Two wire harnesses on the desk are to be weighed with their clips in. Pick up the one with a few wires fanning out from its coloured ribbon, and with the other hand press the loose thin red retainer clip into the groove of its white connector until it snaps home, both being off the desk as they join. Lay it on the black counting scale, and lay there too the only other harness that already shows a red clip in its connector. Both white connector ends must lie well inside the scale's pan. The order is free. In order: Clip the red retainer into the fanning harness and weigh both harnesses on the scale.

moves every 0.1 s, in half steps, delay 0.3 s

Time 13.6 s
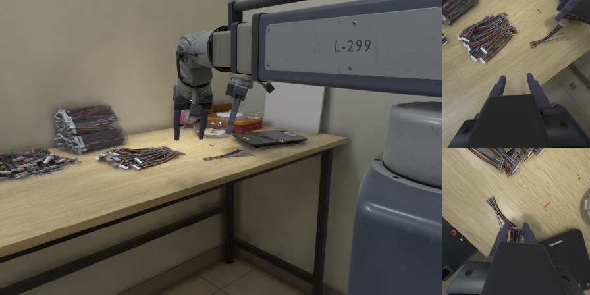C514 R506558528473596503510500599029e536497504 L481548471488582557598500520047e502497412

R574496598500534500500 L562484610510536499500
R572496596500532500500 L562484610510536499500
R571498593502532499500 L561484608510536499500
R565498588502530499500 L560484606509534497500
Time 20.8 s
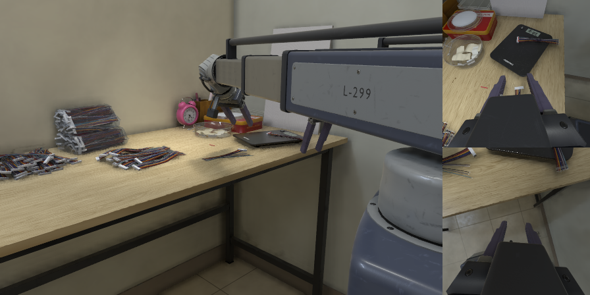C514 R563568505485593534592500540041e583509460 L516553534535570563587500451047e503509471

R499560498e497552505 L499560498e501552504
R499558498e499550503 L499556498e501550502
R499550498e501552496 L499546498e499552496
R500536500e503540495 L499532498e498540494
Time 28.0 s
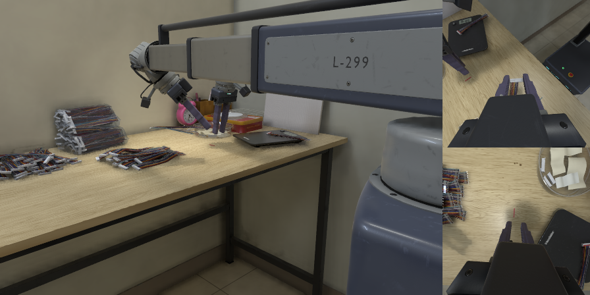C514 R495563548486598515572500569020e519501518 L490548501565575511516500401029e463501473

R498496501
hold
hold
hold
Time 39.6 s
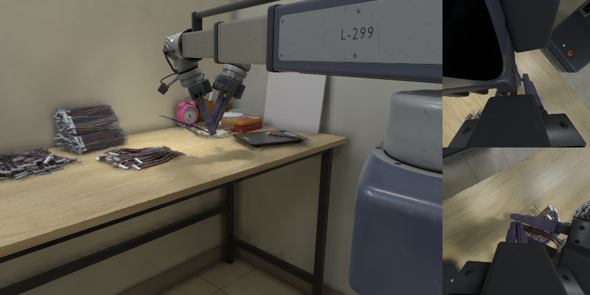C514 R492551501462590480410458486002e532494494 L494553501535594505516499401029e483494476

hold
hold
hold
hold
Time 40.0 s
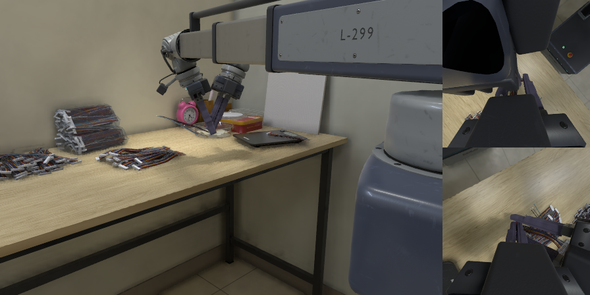C514 R492551501463591480409460486002e530494493 L494552502537593505516499401029e482494476

R500496500
R501496502
hold
R500498500
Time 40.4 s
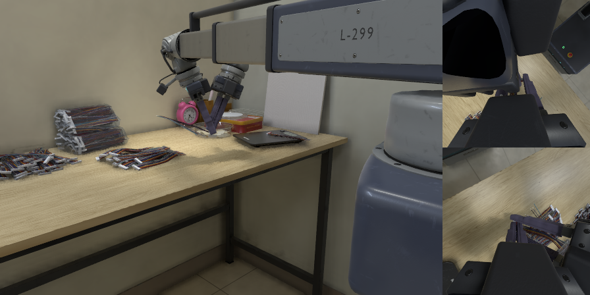C514 R492551501463591480409460486002e530494493 L494552502537593505516499401029e482494476

hold
hold
hold
R500498500500500500510
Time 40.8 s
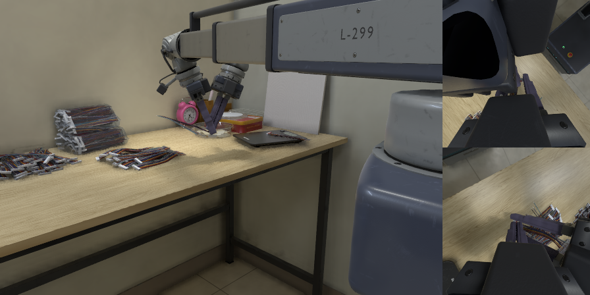C514 R492551501463591480409460486002e530494494 L494552502537593505516499401029e482494476

hold
hold
hold
L501498497
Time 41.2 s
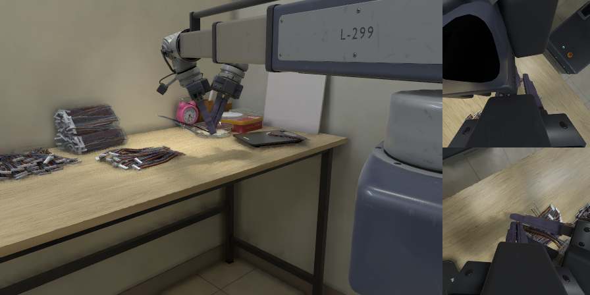C514 R491551501464591480409461486002e530494494 L494552502537593505516499401029e482494476

hold
hold
R502496499499500503500 L501500497501500502500
R504494499499500504500 L501502497499500504500
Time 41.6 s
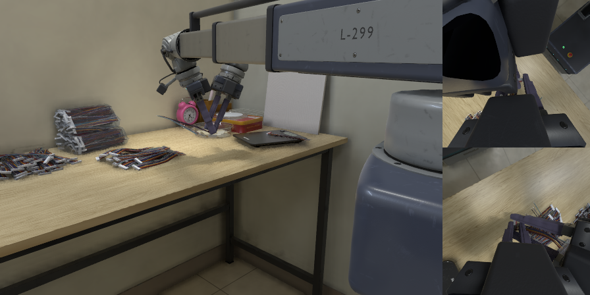C514 R492551501464591480409461486012e530494494 L494552502537593505516499401029e482494476

R506492500498500507500 L501502497500500506500
R506490500498500507500 L501504497500500506500
R511488501499500509500 L499504498499500509500
R515486501499500511500 L499506498497500511500
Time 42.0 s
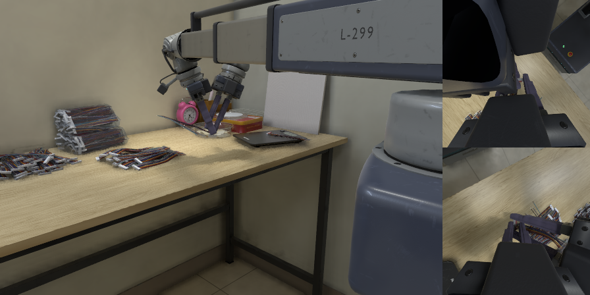C514 R492551501462590480410459486012e531494494 L494553501535593505516499401029e482494476

R520484502498500513500 L500506500498500513500
R521484501499500515500 L500506500498500513500
R520484502498500513500 L500506500500500513500
R517484501497500511500 L499504498499500511500
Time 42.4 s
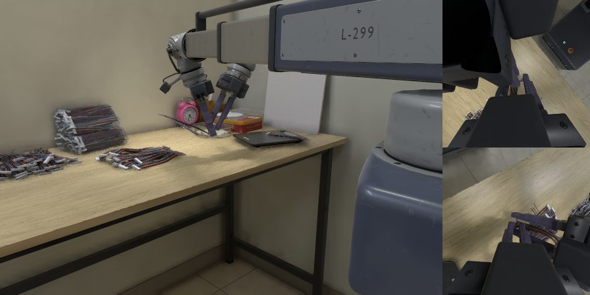C514 R494549502457588479413453486012e535494494 L494554501530595504516499401029e485494476

R513488500499500509500 L499502498499500509500
R508492499 L499500498
hold
L499498498501500502500
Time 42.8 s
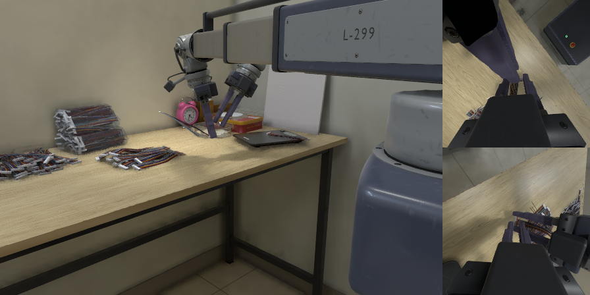C514 R498546502449583478417446487012e544494495 L494555501522598503516499401029e490494477

R499496498
hold
hold
R496504499505502496500 L502494499502500493500
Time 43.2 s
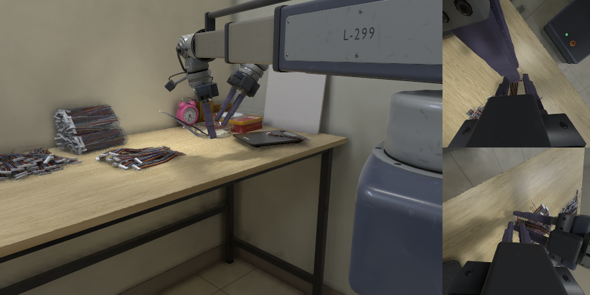C514 R498546502448583478418445487012e544494495 L494556501521598502516499401029e491494477

R489510499510504492500 L502490499501500485500
R483514499514506491500 L499486498502500480500
R483512499516508491500 L499484498504500480500
R483512499516508491500 L501484497504500480500
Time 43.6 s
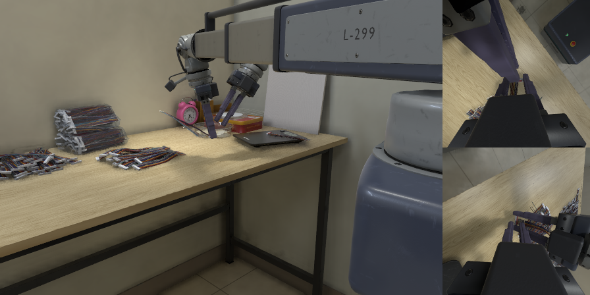C514 R498547502449584479417446487012e544494495 L494555501523597503516499401029e490494477

R485510501513508489500 L502482499504500480500
R489508499508506491500 L500486500
R496504499504502494500 L499490498501500491500
R497502499503500495500 L502494499501500496500
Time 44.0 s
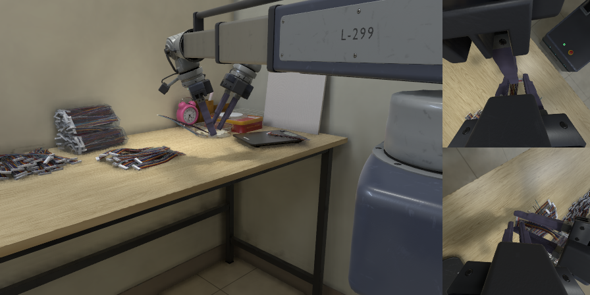C514 R494550503454589491413454486012e538494488 L494553501536593505516499401029e482494476

L499494498
hold
L499496498499500498500
hold
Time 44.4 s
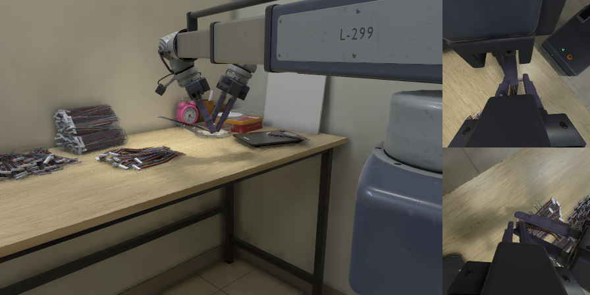C514 R493551503457590493411457486012e536494487 L494552501540591506516499401029e480494475

hold
R499498498
hold
hold
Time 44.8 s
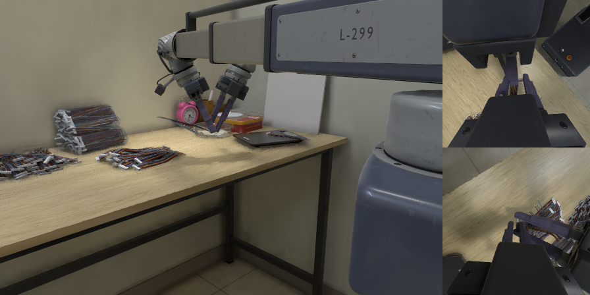C514 R493551503458590493411457486012e536494487 L494551501541591505516499401029e479494476

hold
hold
R502498499499500498500
R501498497
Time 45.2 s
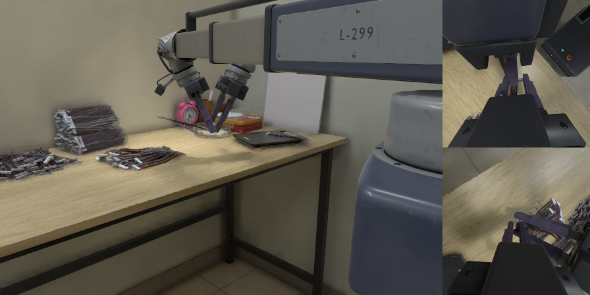C514 R493551503458590493411457486012e535494487 L494551501541591505516499401029e479494476

hold
R501498496
R501498496 L499496498502500499500
R500498494
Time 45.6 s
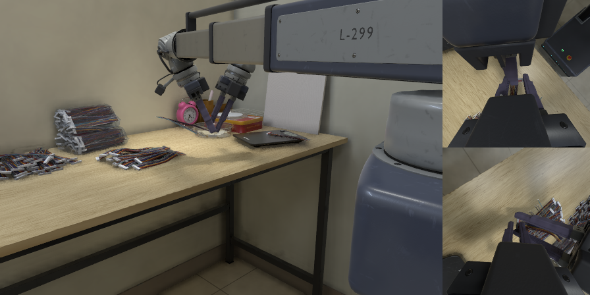C514 R493551503458591493410458486012e535494487 L494551501541591505516499401029e479494476

hold
R501498496
R501498496502500499500
hold
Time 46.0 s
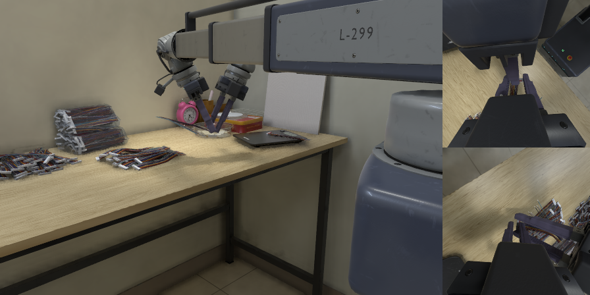C514 R493551502459591493410458486012e535494486 L494551501542591506516499401029e479494475

R501498496 L502496499499500498500
hold
R501498497499500498500
hold
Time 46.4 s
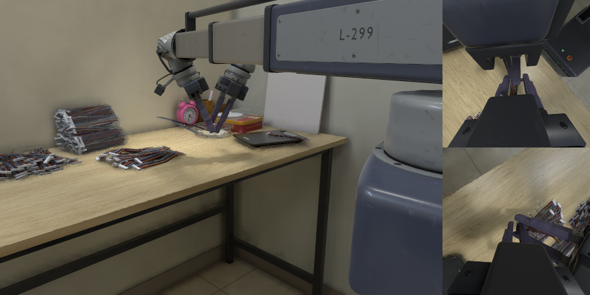C514 R493551501459591494410458486012e535494486 L494551501542591506516499401029e479494475

R499498498
hold
hold
R499498498 L499496498
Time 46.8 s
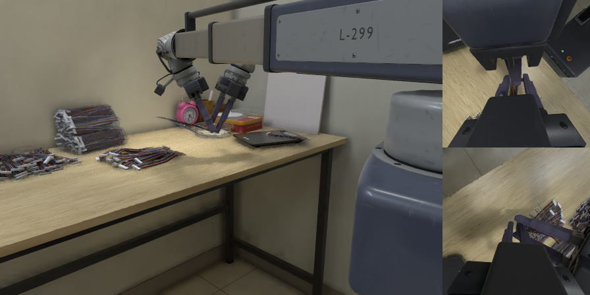C514 R493551501459591494410459486012e535494486 L494551501542590506516499401029e479494475

L499496498501500497500
hold
hold
hold
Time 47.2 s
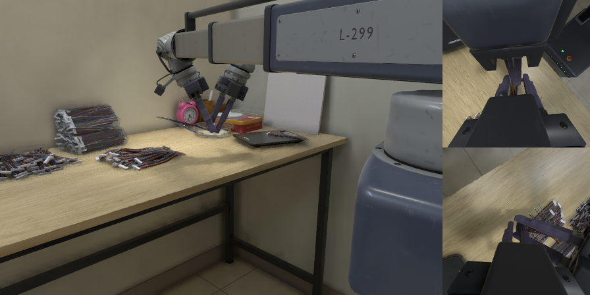C514 R493551501459591493410459486012e535494486 L494551501542590506516499401029e479494475

R499500498
R499500498501500497500 L500496500
hold
hold
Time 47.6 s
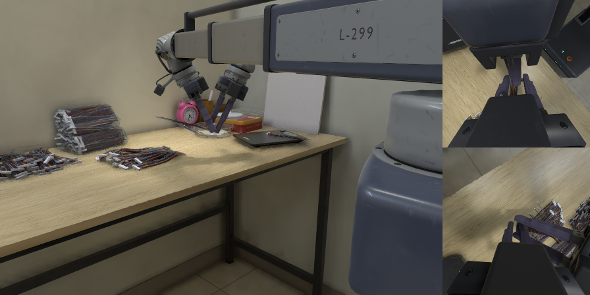C514 R493551501459591493410458486012e535494486 L494551501543590506516499401029e479494475

R501498497500500500500 L500498500501500502500
R502496499499500503500 L500500500499500504500
R504494499499500504500 L499502498
R504492501497500505500 L499504498500500506500
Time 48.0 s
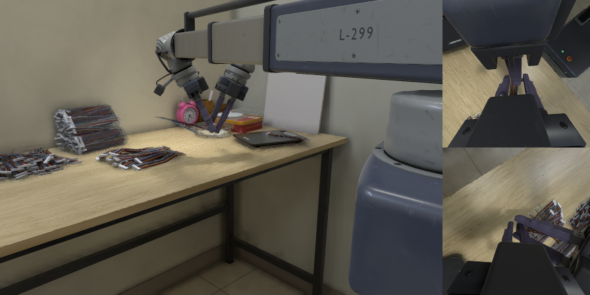C514 R493551501459591494410458486012e535494485 L494551501543590506515499401029e479494475

R504490499492496507500 L499504498500500506500
R502486499486492509500 L499504498499500509500
R502482499480490511500 L499504498498500507500
R506482500480490509500 L502504499498500507500
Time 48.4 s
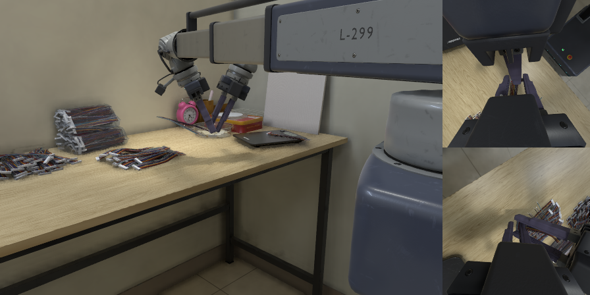C514 R494551501457590493411456486012e537494486 L494552501540591506515499401029e480494475

R527486504485494505500
R551492506 L501500502501498502500
R582498511500502500500 L505496509502492499500
R602500515504506499500 L513494521501482497500
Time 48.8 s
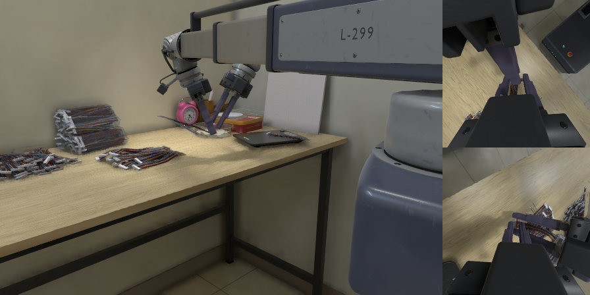C514 R495548501452586480415449487012e539494493 L494553501536593505516499401029e482494476

R614504519508514497500 L525492536502472493500
R615506523511522494500 L529490549502466493500
R611510524514530491500 L533490554504462492500
R610510527514534491500 L531490557506460492500
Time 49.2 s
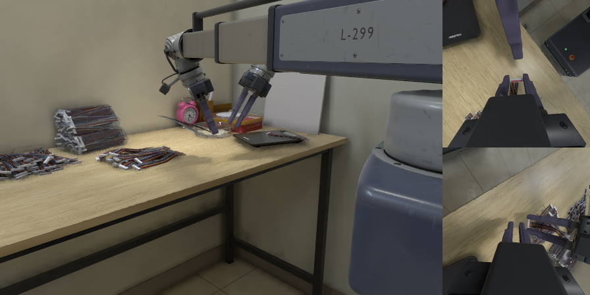C514 R510548504452585480415449489012e551494495 L495553504536593508523499403029e483494476

R606510526515536489500 L533490554506460492500
R601510526515538489500 L531488555506460492500
R596508523515538487500 L531488557506460492500
R596506523515536487500 L530488558508460491500
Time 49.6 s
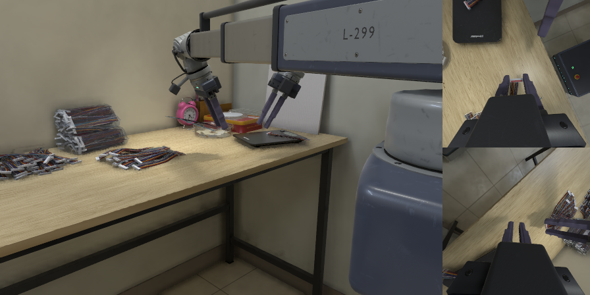C514 R534550510454589499411454503012e572494487 L502551516537591520549499413029e488494480

R596506523512536485500 L530488558508460493500
R596504523512536485500 L529488556508460493500
R594502522511538484500 L531488555506460494500
R593500520511536484500 L529488556507460496500
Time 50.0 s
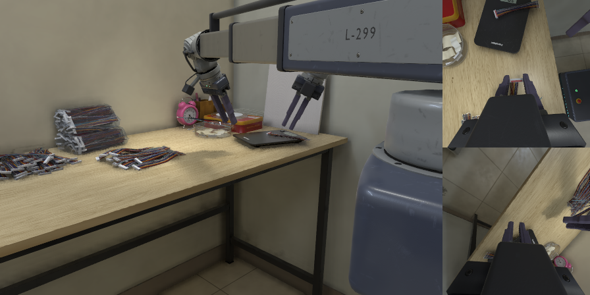C514 R550552514462591515410460519012e581494482 L507550525536588531567499426029e493494482

R590500519510536484500 L526486554509460495500
R584498519508532485500 L526486554509460497500
R570498515506526487500 L526486554509460497500
R554496512505522490500 L529486556509460497500
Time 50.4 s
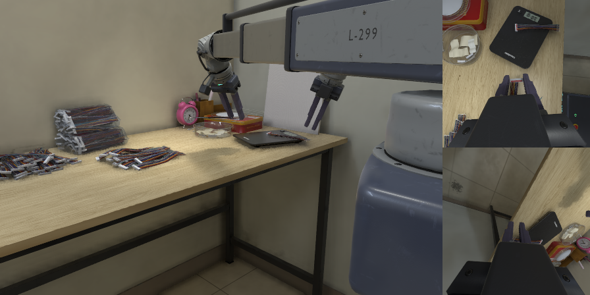C514 R568552518476593529414466537012e588494476 L512548536529585544584499446029e501494485

R536496507504514492500 L526486554509460497500
R522498503503510495500 L526486553509460497500
R511498501 L524486553510460499500
L524484553510460499500
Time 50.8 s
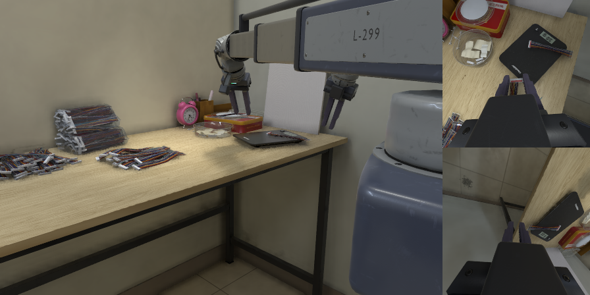C514 R580552521488593536419470550012e593494475 L518546547518582555595500469029e511494488

L526484553511460501500
L523484551511460501500
L525484549509462501500
L521486546509464501500
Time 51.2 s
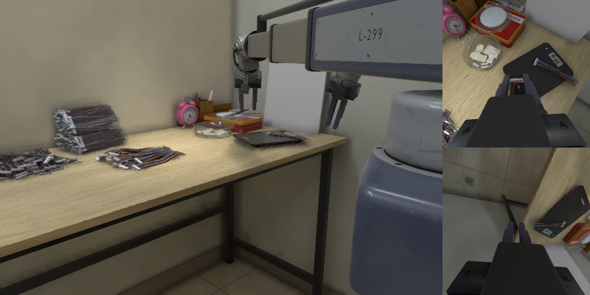C514 R582552522491593537420471552012e594494474 L523543559501578563600500498029e526494494

L517488539506470500500
L514488529506476500500
L508492518504484501500
L506494511503490501500
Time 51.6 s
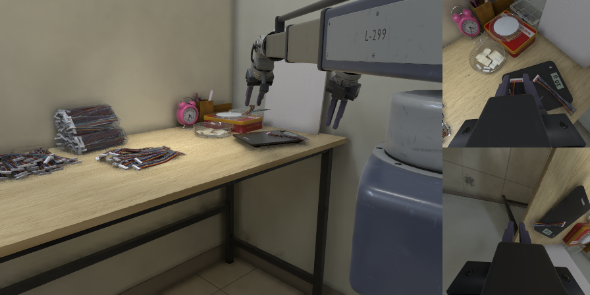C514 R582552522491593537420471552012e594494474 L527541568486574565598500521029e538494502

L501496504
hold
hold
hold
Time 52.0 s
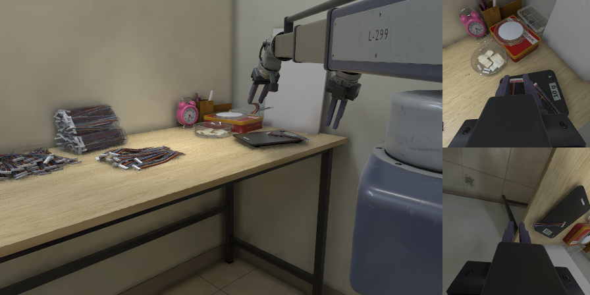C514 R582552522491593537420471552012e594494474 L528540571480573565596500529029e542494505

hold
hold
R497498499 L497498497
hold
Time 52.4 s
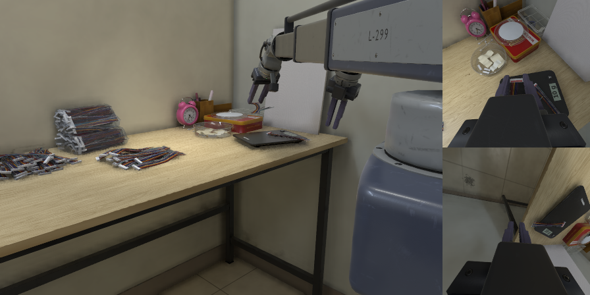C514 R582552522491593537420471552012e594494474 L529540570480573565596500529029e542494504

hold
hold
hold
R499506498e500508500 L497504499e500508500
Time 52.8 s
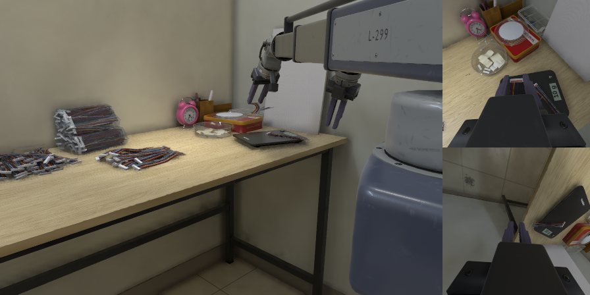C514 R582552522491593537420471552012e594494475 L528540570480573565596500529029e542494504

R499520498e500522500 L497518499e500522500
R499538498e500538500 L497536499e501538502
R499552498e499548504 L499552498e499548504
R499562498e497552509 L499564498e499552509
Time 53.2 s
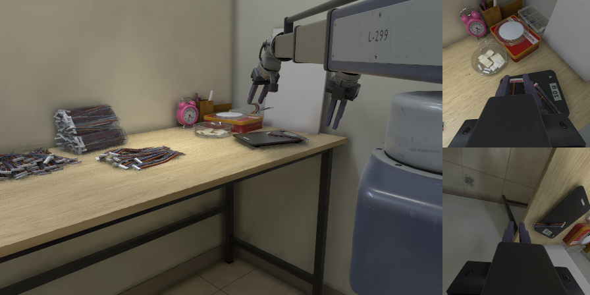C514 R582554522491593537420471552012e594496475 L528542570480573565596500529029e542496504

R499562498500500500500e499552509 L499562498e499552509
R499560498e497550505 L500558500e499550504
R499560498e499550503 L499556498e501550502
R499558498e499550503 L499556498e501550502
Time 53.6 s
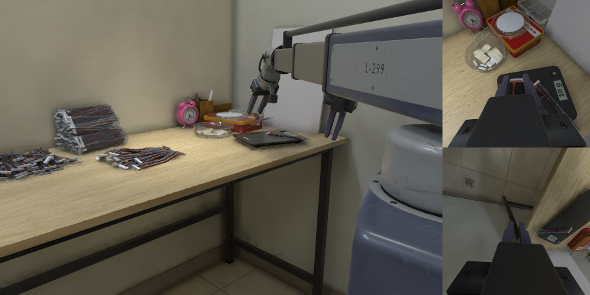C514 R582564522491593535420472553012e594505475 L528552570481574564596500529029e542505505

R499558498e498552501 L499556498e500552500
R499554498e499552498 L499550498e501552497
R499542498e502548493 L499540498e502548493
R498526501e501530496 L499522498e503530495
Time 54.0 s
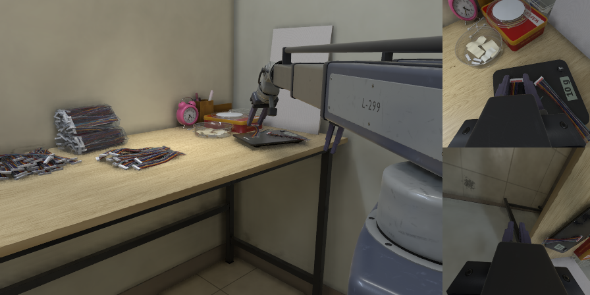C514 R582574522491593535420473553012e594515475 L528562570481574564596500529029e542515505

hold
hold
hold
hold
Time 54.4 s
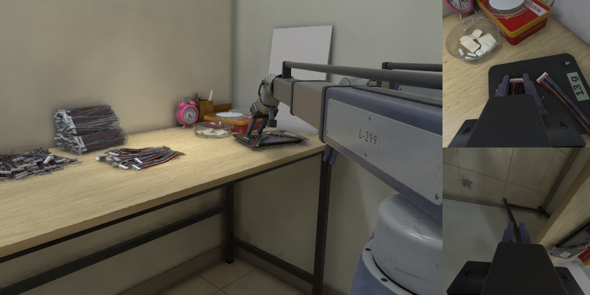C514 R582580522491593536420471552012e594522474 L528568570480573565596500529029e542522504

L499498498500500500512
hold
hold
hold
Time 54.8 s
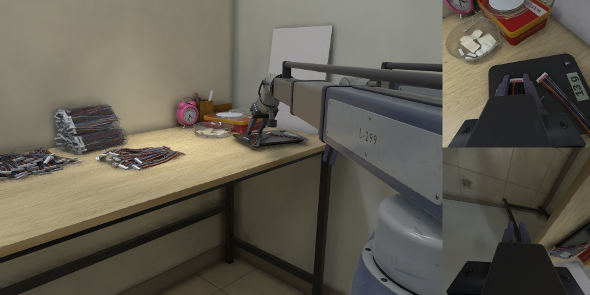C514 R582580522491593536420472552012e594522475 L528568570480573565596500529029e542522504

hold
hold
R499494498 L499496498
R499486498e499488498 L499486498e500488500
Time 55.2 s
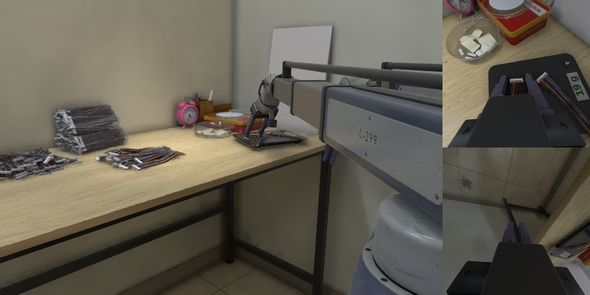C514 R582580522491593536420472552012e594522475 L528568570480573565596500529041e542522504

R499468498e499470498 L499468498e501470502
R499448498e501456496 L499450498e500456500
R499436498e502448493 L499436498e501448496
R499432498e501448491 L498434501e501448496
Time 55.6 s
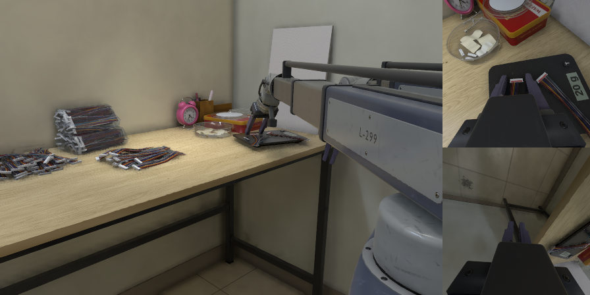C514 R582578522491593536420472552012e594520475 L528566570480573565596500529041e542520504

R499434498e502448493 L499434498e501448496
R499434498e501448496 L499438498e501448497
R499442498e499448503 L499446498e501448502
R499456498e498456507 L500460500e498456507
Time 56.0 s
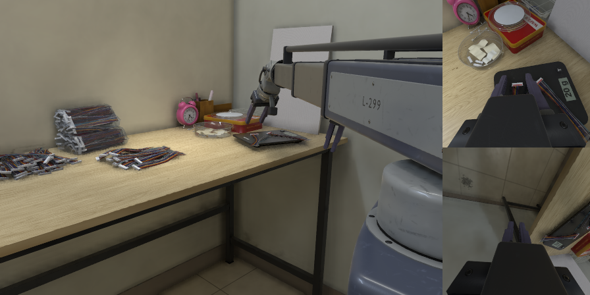C514 R582568522490592538420470552012e594510474 L528555570480572566596500529041e542510504

hold
L497494499
hold
hold
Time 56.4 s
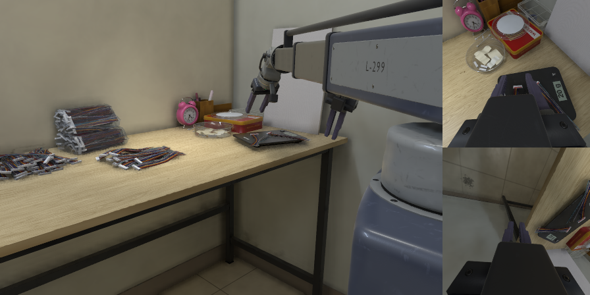C514 R582560522491593537420471552012e594502474 L528548570480573565596500529041e542502504

hold
L500496481
L502496461
L504496436
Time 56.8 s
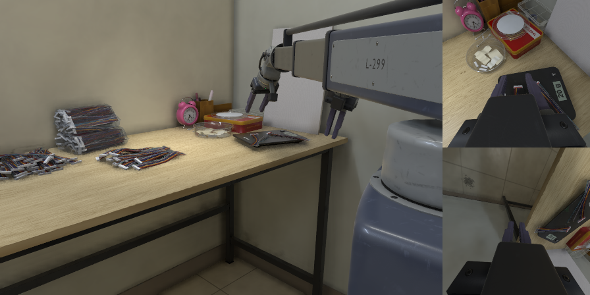C514 R582560522491593536420471552012e594502474 L528548570480573565596500529041e542502505

L504498423
L504498417
L504498423
L504498436
